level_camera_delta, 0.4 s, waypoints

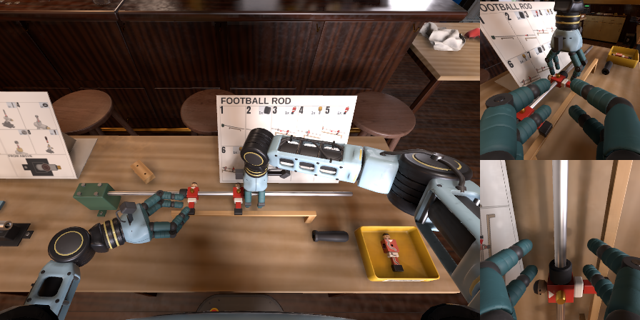R 41 610 311, 0 100 0, 0 0 -100, 63, tips 19 -40 131, 19 40 131, -19 37 132, -19 -37 132. L -146 516 220, 83 27 49, 51 0 -86, 22, tips 19 19 131, 19 -19 131, -19 -19 131, -19 19 131. Base. Head 0 54. Camera 690, 0 81 58, 100 0 0

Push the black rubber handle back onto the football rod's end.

R503473498501502500495t500503500i500497500m500500499r500500499 L500500500500499501501i500500500m500501501r500500500 B500500500 E500499
